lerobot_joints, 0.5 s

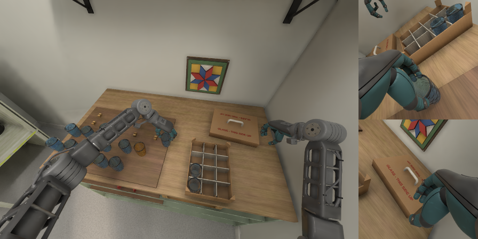R joints 40 19 -4 83 33 -87 -19, 665 -299 1035, 0 0 -100, 92 40 0, 34, tips 15 22 124, 23 71 125, 6 71 125, -10 41 67. L joints 55 34 -53 67 91 -77 -67, 607 186 948, 0 0 -100, -5 100 0, 48, tips 15 -14 124, 24 -76 125, 7 -77 125, -10 -40 65. Torso joints 413. Base. Camera 235 19 1574, 63 16 -76, 24 -97 0
{"right_j1.pos": 39.8, "right_j2.pos": 19.2, "right_j3.pos": -4.1, "right_j4.pos": 82.6, "right_j5.pos": 33.4, "right_j6.pos": -86.6, "right_j7.pos": -18.8, "right_grip.pos": 35, "right_thumb_x.pos": 14.5, "right_thumb_y.pos": 22.0, "right_thumb_z.pos": 124.0, "right_index_x.pos": 23.3, "right_index_y.pos": 70.9, "right_index_z.pos": 125.4, "right_middle_x.pos": 6.5, "right_middle_y.pos": 71.0, "right_middle_z.pos": 124.9, "right_ring_x.pos": -10.1, "right_ring_y.pos": 40.5, "right_ring_z.pos": 66.5, "left_j1.pos": 55.5, "left_j2.pos": 33.5, "left_j3.pos": -52.6, "left_j4.pos": 67.5, "left_j5.pos": 91.1, "left_j6.pos": -77.1, "left_j7.pos": -66.7, "left_grip.pos": 50, "left_thumb_x.pos": 15.2, "left_thumb_y.pos": -13.9, "left_thumb_z.pos": 124.3, "left_index_x.pos": 23.8, "left_index_y.pos": -76.3, "left_index_z.pos": 125.2, "left_middle_x.pos": 6.6, "left_middle_y.pos": -76.8, "left_middle_z.pos": 125.3, "left_ring_x.pos": -10.0, "left_ring_y.pos": -40.4, "left_ring_z.pos": 64.6, "t1.pos": 413.5, "forward.pos": 0.0, "left.pos": 0.0, "turn_left.pos": 0.0}

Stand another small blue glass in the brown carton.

{"right_j1.pos": 39.9, "right_j2.pos": 19.2, "right_j3.pos": -4.1, "right_j4.pos": 82.6, "right_j5.pos": 33.4, "right_j6.pos": -86.6, "right_j7.pos": -18.8, "right_grip.pos": 35, "right_thumb_x.pos": 14.6, "right_thumb_y.pos": 21.8, "right_thumb_z.pos": 124.0, "right_index_x.pos": 23.3, "right_index_y.pos": 71.1, "right_index_z.pos": 125.4, "right_middle_x.pos": 6.4, "right_middle_y.pos": 71.1, "right_middle_z.pos": 124.9, "right_ring_x.pos": -10.1, "right_ring_y.pos": 40.5, "right_ring_z.pos": 66.6, "left_j1.pos": 57.9, "left_j2.pos": 34.6, "left_j3.pos": -51.5, "left_j4.pos": 71.7, "left_j5.pos": 91.4, "left_j6.pos": -80.1, "left_j7.pos": -61.9, "left_grip.pos": 33, "left_thumb_x.pos": 16.2, "left_thumb_y.pos": -29.9, "left_thumb_z.pos": 122.3, "left_index_x.pos": 22.8, "left_index_y.pos": -68.3, "left_index_z.pos": 124.3, "left_middle_x.pos": 5.6, "left_middle_y.pos": -68.8, "left_middle_z.pos": 123.3, "left_ring_x.pos": -10.0, "left_ring_y.pos": -40.4, "left_ring_z.pos": 58.7, "t1.pos": 413.6, "forward.pos": -0.1, "left.pos": 0.0, "turn_left.pos": 0.0}
